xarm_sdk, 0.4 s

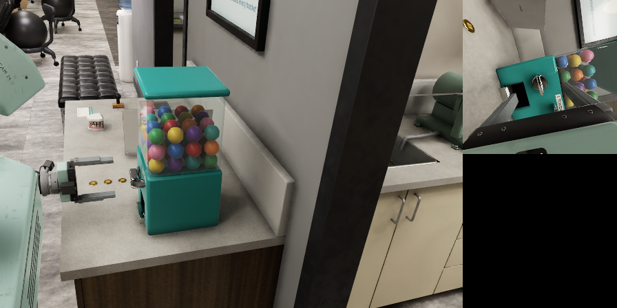R 751 -217 134, 0 -100 0, 0 0 100, 110. Base. Camera -365 -168 810, 83 -32 -47, -32 -94 8
arm.set_servo_cartesian([751.3, -216.6, 133.8, 90.0, -0.1, 0.0])
arm.set_gripper_position(850)
base.move(0.0, 0.0, 0.0)

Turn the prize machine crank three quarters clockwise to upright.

arm.set_servo_cartesian([752.7, -239.8, 134.3, 90.0, -0.1, 0.0])
arm.set_gripper_position(541)
base.move(0.0, -0.1, 0.0)
